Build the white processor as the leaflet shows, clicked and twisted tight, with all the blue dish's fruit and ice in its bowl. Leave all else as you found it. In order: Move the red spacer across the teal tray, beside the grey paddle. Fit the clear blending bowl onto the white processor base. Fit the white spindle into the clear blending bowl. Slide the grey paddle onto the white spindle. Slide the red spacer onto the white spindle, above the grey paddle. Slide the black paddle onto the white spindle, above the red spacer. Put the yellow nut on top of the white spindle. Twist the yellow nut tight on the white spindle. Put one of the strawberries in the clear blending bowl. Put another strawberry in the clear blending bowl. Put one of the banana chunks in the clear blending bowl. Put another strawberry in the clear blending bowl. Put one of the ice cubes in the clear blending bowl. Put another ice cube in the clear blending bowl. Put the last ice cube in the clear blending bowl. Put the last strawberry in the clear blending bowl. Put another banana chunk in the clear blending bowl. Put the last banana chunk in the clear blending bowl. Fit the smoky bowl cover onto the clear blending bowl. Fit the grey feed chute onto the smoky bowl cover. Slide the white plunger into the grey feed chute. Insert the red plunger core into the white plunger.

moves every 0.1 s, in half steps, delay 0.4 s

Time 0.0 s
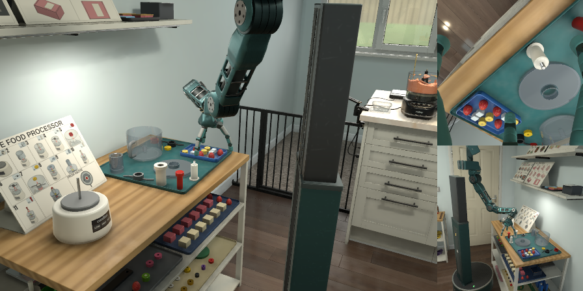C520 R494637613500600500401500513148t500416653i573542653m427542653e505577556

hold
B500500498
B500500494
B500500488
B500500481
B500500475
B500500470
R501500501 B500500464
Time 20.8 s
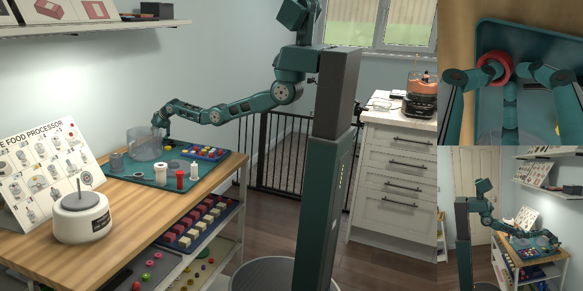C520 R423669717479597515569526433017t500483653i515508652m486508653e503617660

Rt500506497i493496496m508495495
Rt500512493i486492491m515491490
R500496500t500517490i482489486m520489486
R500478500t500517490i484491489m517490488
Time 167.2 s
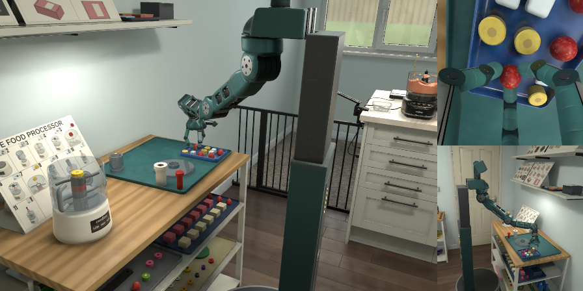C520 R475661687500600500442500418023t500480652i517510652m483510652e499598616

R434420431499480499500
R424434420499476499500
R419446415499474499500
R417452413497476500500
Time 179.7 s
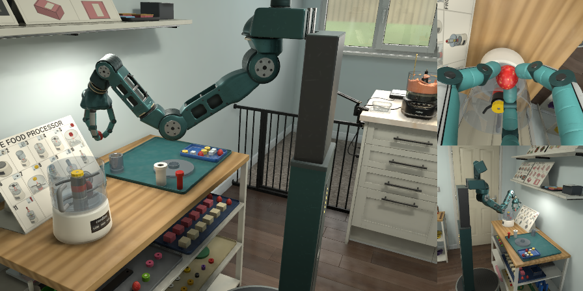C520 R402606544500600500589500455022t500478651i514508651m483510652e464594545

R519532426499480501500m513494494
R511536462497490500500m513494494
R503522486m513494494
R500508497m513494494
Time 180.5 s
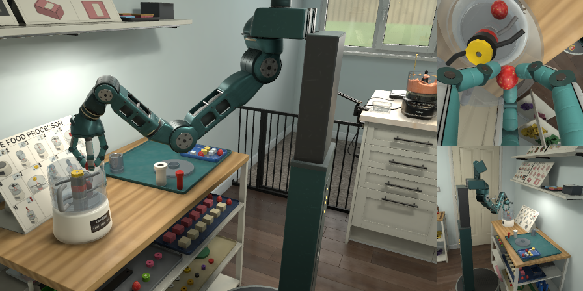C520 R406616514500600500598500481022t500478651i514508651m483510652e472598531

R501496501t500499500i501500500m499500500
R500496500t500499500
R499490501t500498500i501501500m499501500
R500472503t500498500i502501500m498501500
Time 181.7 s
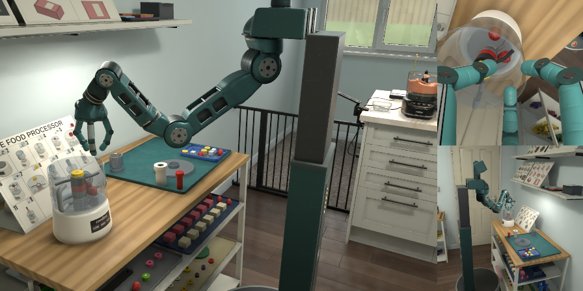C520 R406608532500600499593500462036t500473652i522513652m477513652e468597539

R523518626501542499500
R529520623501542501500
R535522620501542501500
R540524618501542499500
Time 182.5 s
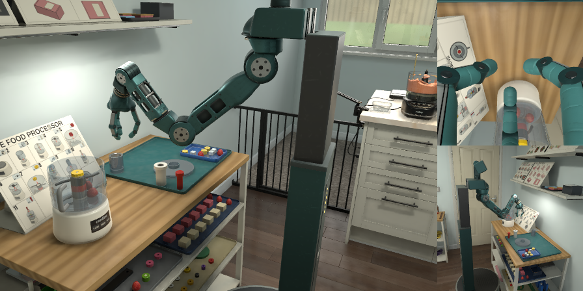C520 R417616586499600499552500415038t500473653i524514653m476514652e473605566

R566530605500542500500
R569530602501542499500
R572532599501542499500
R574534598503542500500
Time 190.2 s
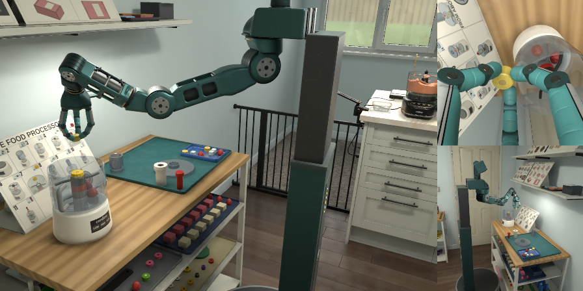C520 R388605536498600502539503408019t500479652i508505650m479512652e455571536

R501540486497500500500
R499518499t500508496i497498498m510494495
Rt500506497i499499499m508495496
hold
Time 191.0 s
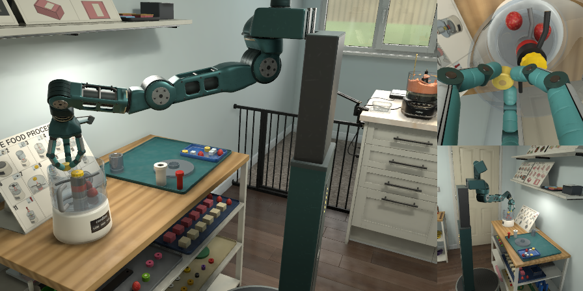C520 R388618519500600500540500408020t500479651i508505650m479512651e456563527

R500494500t500499500i502501500
R500482503t500498500m499501500
R500460506t500498499i503502500m498501499
R497448530501502501500t500493500i511506501m494504500
R493446572501506501500t500493500i514508501
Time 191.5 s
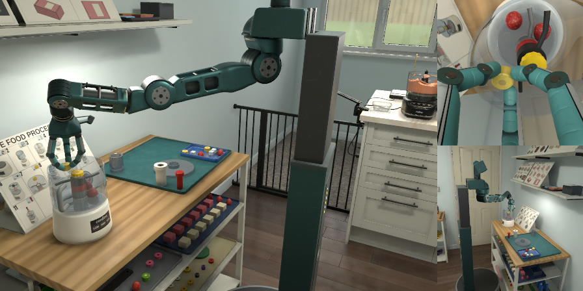C520 R388618519500600500539500408023t500477652i509505651m477513652e456563527

R491456606500508500500t500496501i512507502m497502501
R492466624500508500500m501500500
R498476627501508501500m503499500
R505480626501510501500i502501500
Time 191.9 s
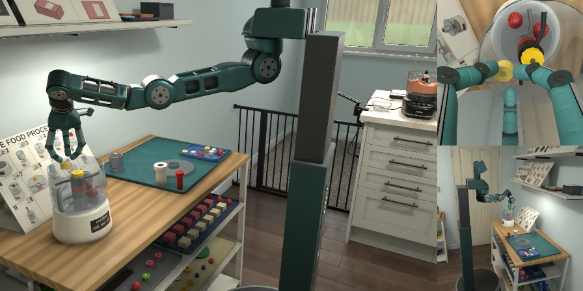C520 R387609523499600500538501408034t500472652i516509651m474515652e455565531

R512484625503512500500
R517488625501512499500
R526494626500512500500
R533498625501512501500
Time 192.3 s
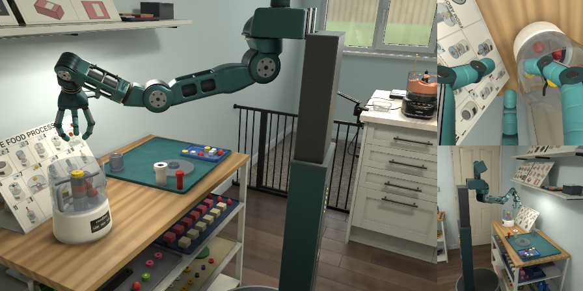C520 R386602550498600500532501405043t500470652i525514653m473515652e453571545

R542504622501514501500
R548508617501514499500
R555512613501514499500
R561516610500516500500
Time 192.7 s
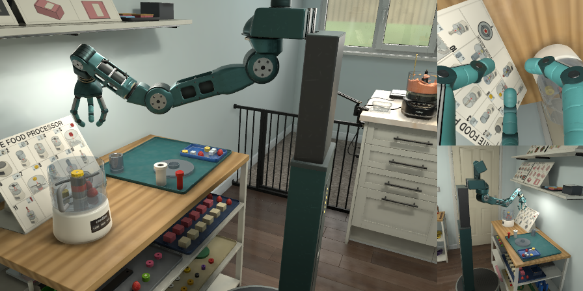C520 R392600577498600501524501403043t500470652i526515652m474515652e454577561

R568522606500516500500
R575528602501516499500
R580532595501516499500
R584534588500516500500
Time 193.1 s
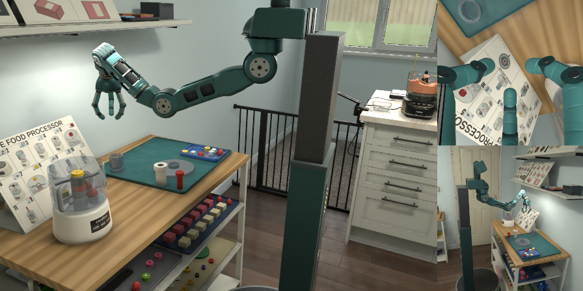C520 R403602602498600501513502401043t500470652i526515652m474515652e460585575

R588536584499516499500
R592540579500514497500
R593542575500514497500
R595544573500516497500
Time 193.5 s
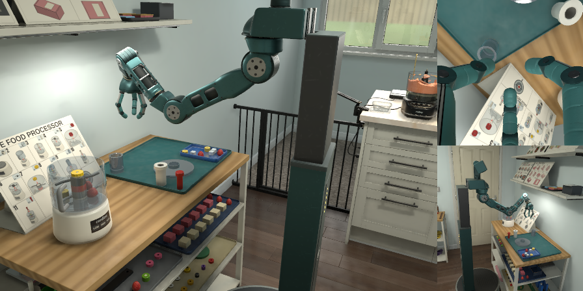C520 R420608624497600501501502400043t500470652i526515652m474515652e470595587

R595544573500516500500
R596544572500516500500
R596544572500516497500
R596544572500516497500
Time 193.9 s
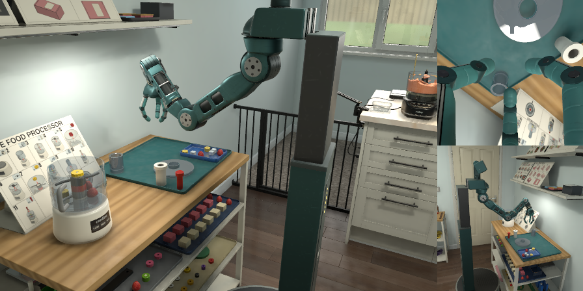C520 R440617640499600501490501401043t500470652i526515652m474515652e483603595

R592550570500514500500
R588560566500514500500
R576576556501512499500
R554594540501508499500
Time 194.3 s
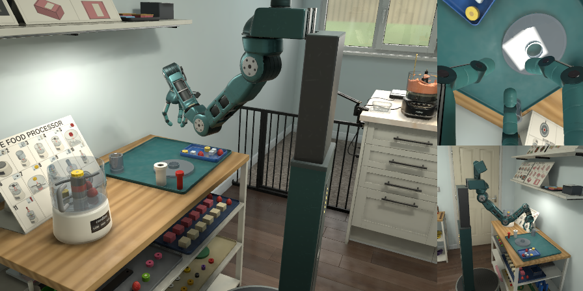C520 R462627656499600500478500403043t500470652i526515652m474515652e496609601

R530592524501504499500
R512574510501502499500
R501546501
R500520500
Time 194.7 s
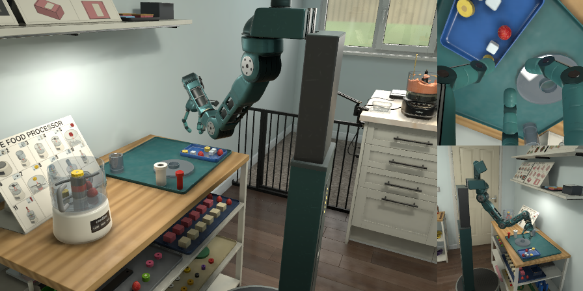C520 R480641669500600500468500405043t500470652i526515652m474515652e507614602

hold
hold
hold
Ri499500500
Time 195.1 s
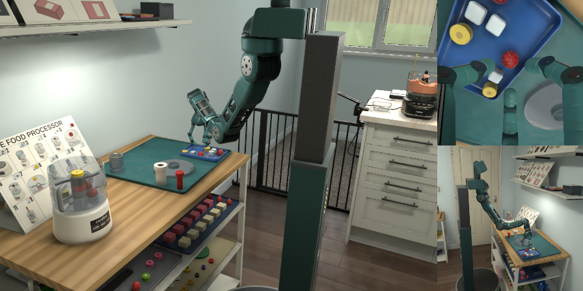C520 R482655671500600500467500406043t500470652i526515652m474515652e509616600

Rt500504499i495497499m505497499
Rt500502500i498499500m502499500
Rt500502499i498499499m502499499
Rt500506498i493496497m507496497
Rt500500501i499500500m501500500
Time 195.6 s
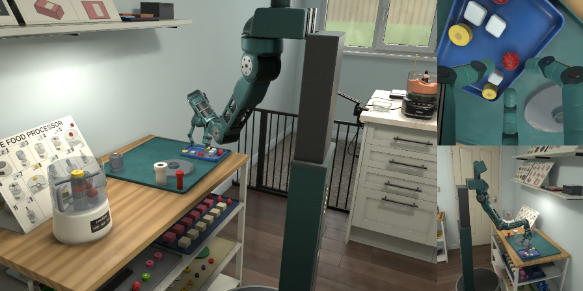C520 R483655671500600500467500406041t500471652i525514652m475514652e509616600

Rt500503500i496498499m504498499
Rt500498501i503502502m497502502
R500510500
R499528499499502501500
R499542499
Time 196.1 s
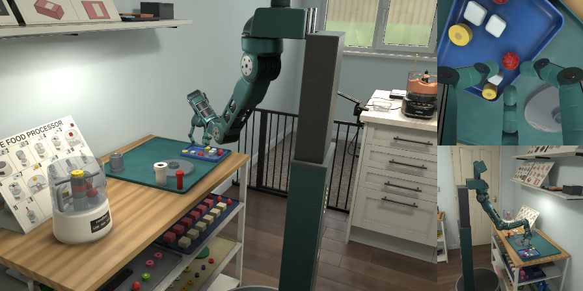C520 R483655671500600500467500406031t500475652i520512651m480512651e509616600

R499544501
R499540501
R500534500
R500522500
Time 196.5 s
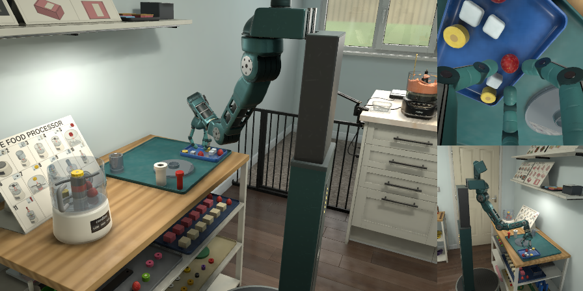C520 R482661671500600500466499406035t500474652i522513652m478513652e510617599

R500510500
hold
hold
hold
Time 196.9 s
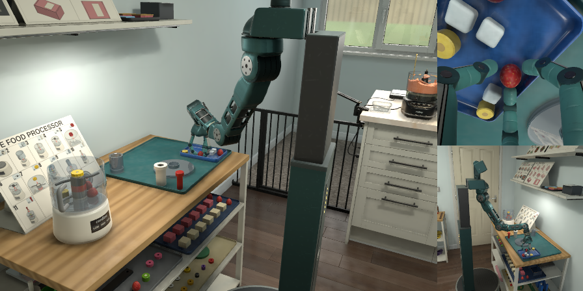C520 R482668671500600500466500406036t500474652i522513652m478513652e510617598

Rt500504500i496498500m504498500
hold
Rt500504500i496497500m504498500
Rt500504500i496497500m504498500
Rt500504500i495497500m504498500
Rt500504501i500500499m500500499
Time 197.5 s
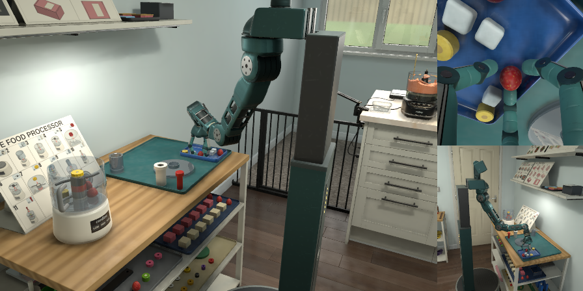C520 R482668671500600500466500406032t500476652i521512653m479512652e510618598

Rt500503499i494497497m505497497
Rt500506496i489494494m511494494
Rt500510494i485491492m515491492
Ri486492493m514492493
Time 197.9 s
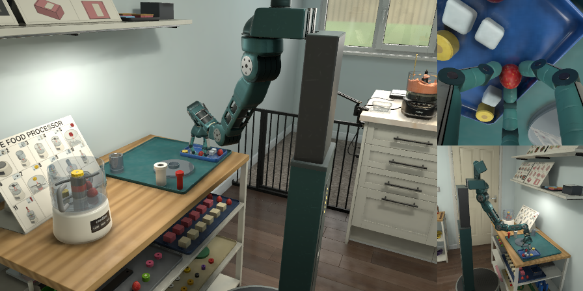C520 R482668671500600500466500406025t500479653i518510653m481511653e510618598

R500488497t500509496
R500466497m513493494
R489444488500494500500
R470430470500486500500
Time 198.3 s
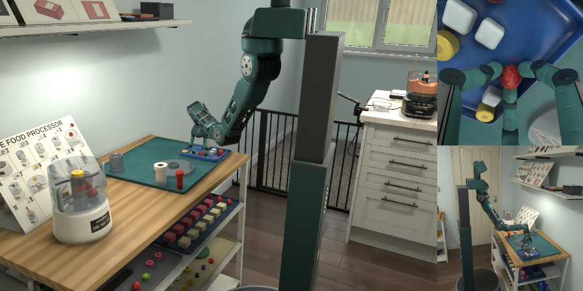C520 R482668671500600500466500406022t500481651i517510652m483510652e510618598

R451428447500478500500
R435434427500472500500
R427440418499468499500
R426442416499466499500
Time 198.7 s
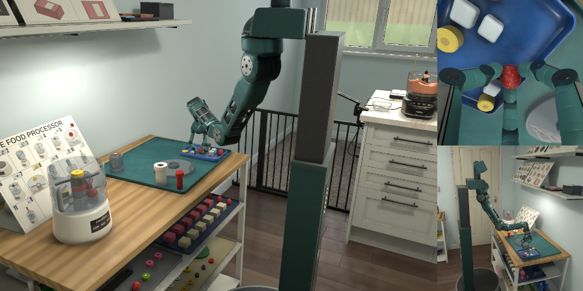C520 R481660669500600500469500405022t500481651i517510652m483510652e509618597

R426440419499466501500
R426440419499466501500
R426440419499466499500
R426440416499466499500
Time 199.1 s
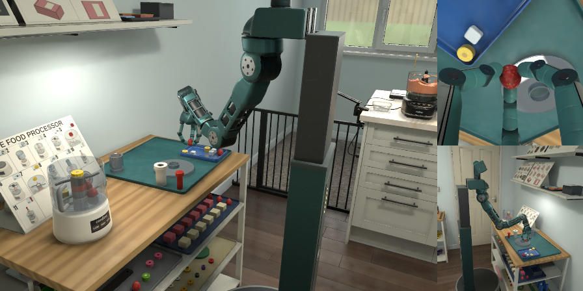C520 R466645654500600501490501400022t500481651i517510652m483510652e503618591

R426440416499464501500
R427440418499464501500
R427440418499466499500
R427440418499466499500
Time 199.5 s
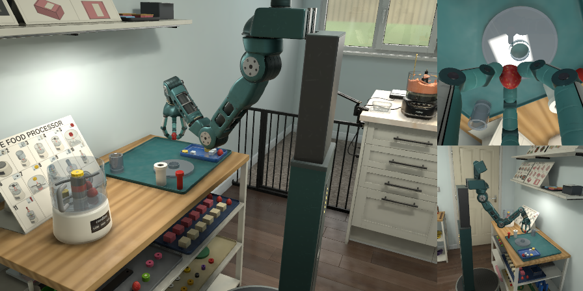C520 R450632636500600501516501401022t500481651i517510652m483510652e493615587

R426442416499466501500
R429444414499466501500
R433446409499466501500
R438450403499466501500
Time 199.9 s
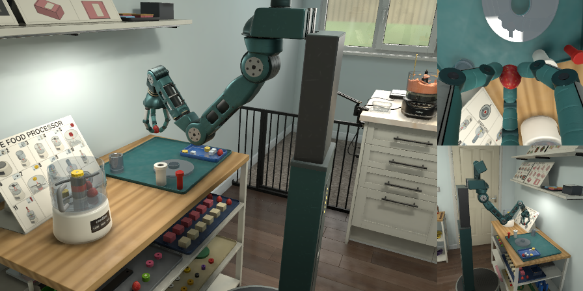C520 R433619618500600501541500409022t500481651i517510652m483510652e480608582

R440454400500466500500
R443458397500466500500
R446462392499464501500
R452466389499466501500
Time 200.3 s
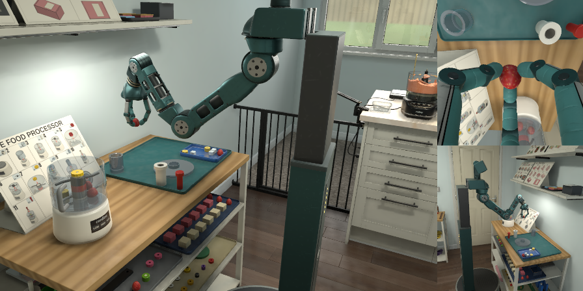C520 R418607599500600500563500423022t500481651i517510652m483510652e469599573

R458470386499466501500
R462476385499466501500
R465482382500466500500
R468486380500466500500
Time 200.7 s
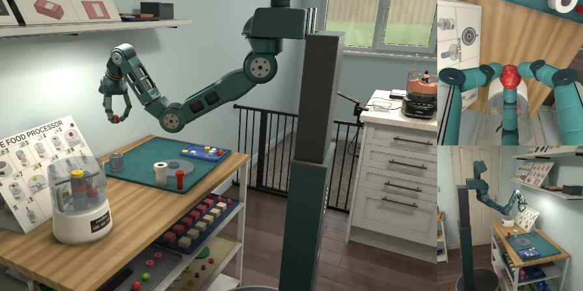C520 R405598576500600500581500442022t500481651i517510652m483510652e461590561

R472504381499468501500
R475530387499470501500
R478560406499476501500
R483588434499482501500
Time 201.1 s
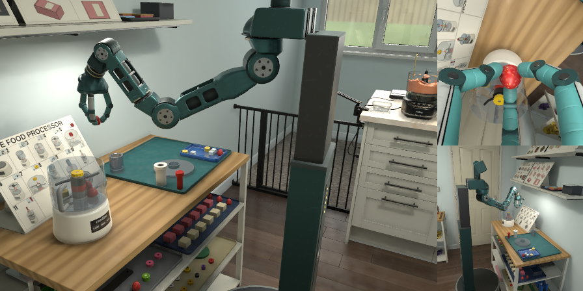C520 R397594551501600501594500465022t500481651i517510652m483510652e457583548

R490592463499490501500
R496574487499496501500
R499546499
R501520501
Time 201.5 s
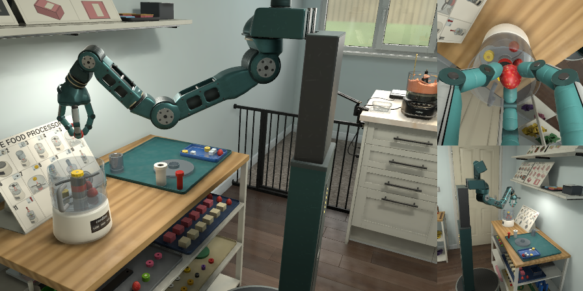C520 R391602528501600501599499485022t500481651i517510652m483510652e460585538

hold
hold
hold
Rt500505498i493496497m506496497
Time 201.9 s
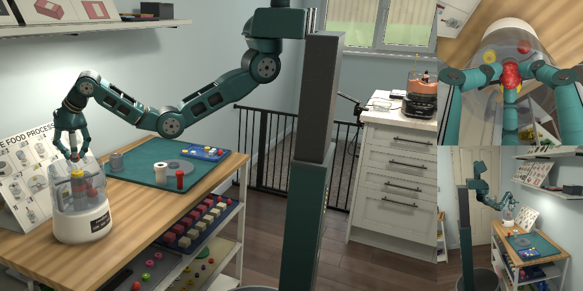C520 R390616525500600500599500488022t500481651i517510652m483510652e463590538

R499498501t500501500i499500500m501500500
R500494500t500499500i501500500m499500500
R500490500t500498500i501501500m499501500
R501472504t500498499i501501499m498501499
R505454514500504500500t500497500i502501500
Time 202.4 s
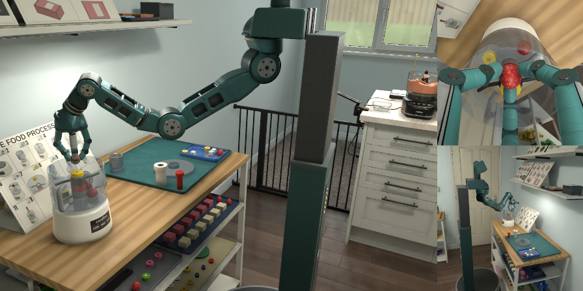C520 R390616525500600500599500488024t500480652i517510652m482510652e463590539

R515462554500518500500t500492500i508505500m493504500
R526482596500532500500t500490501i509505500m491505501
R535500618500538500500i508504500
R540510623500542500500
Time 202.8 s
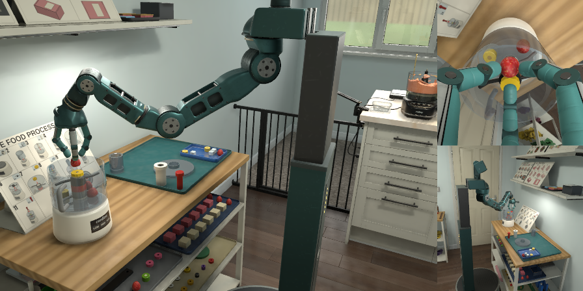C520 R390610526500600500599500487028t500477651i519511652m480511651e462588539

R544518622499544499500t500498500
R547520619500542497500
R550520617501542499500
R552520615501544499500
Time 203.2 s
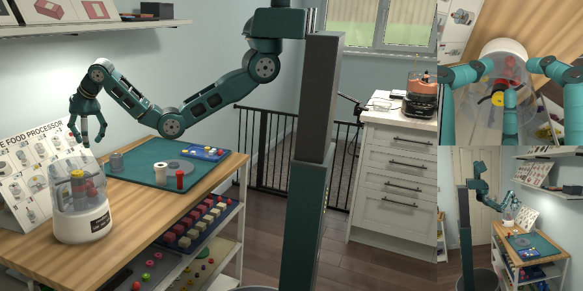C520 R398609549499600500592501461048t500468652i528516652m472516652e464595549

R556522614501544499500
R560524613501544499500
R562526612501544499500
R565526609500546497500
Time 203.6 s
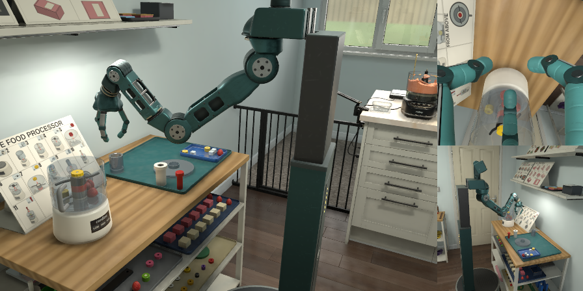C520 R409613575499600499575500433049t500467652i529517652m472516652e469602561

R566528605501546499500
R571530603501546499500
R574530601500546500500
R577530598500548500500
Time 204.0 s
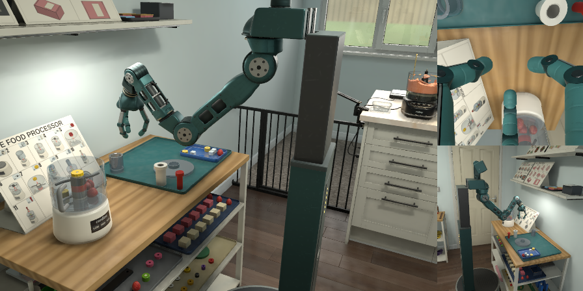C520 R423618599499600499548500412049t500467652i529517652m472516652e477608572

R580532595501548499500
R580534592501548499500
R583534590500548497500
R583534590501548499500
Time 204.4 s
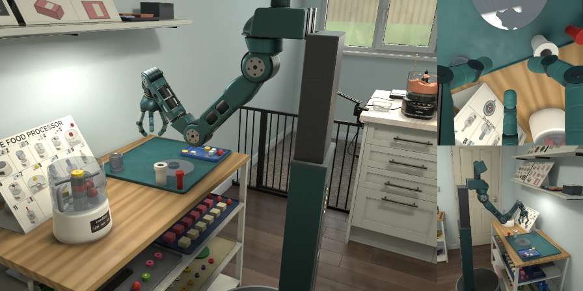C520 R439625620499600499514499401049t500467652i529517652m472516652e486612582

R583536590501548499500
R585536590501548499500
R585534590500548500500
R583534590500548500500
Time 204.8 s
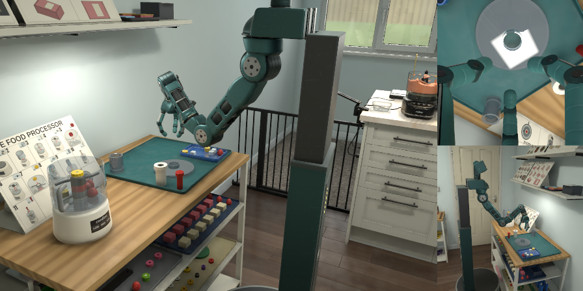C520 R458632640499600500478499402049t500467652i529517652m472516652e495615590

R583534590501546499500
R583536590501544499500
R579542585501540499500
R568548574501536499500
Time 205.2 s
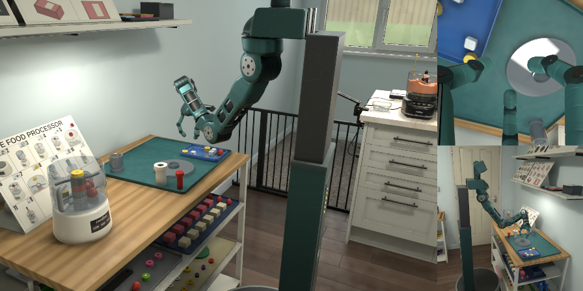C520 R477640659499600499444499417049t500467652i529517652m472516652e503614599

R543550544503522500500
R516548518503508500500
R503530503
hold
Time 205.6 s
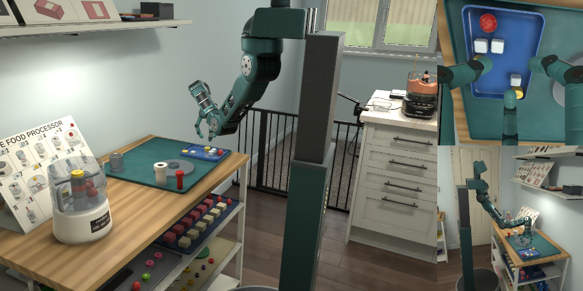C520 R494650677500600499422499438049t500467652i529517652m472516652e509609610

hold
R499500499500500500500
R500504500
R499518499
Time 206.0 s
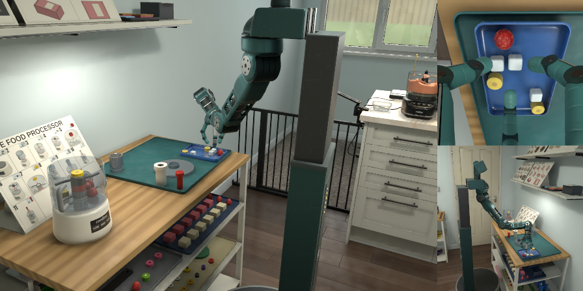C520 R496656680499600500419499441049t500467652i529517652m472516652e510609610

R499534496501500499500
R499540496
R500538497
R500534500
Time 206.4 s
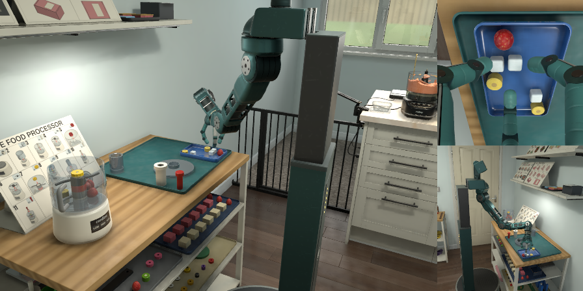C520 R496658680499600500419499441049t500467652i529517652m472516652e510609610

R500528500
R500514500500500500500
hold
hold
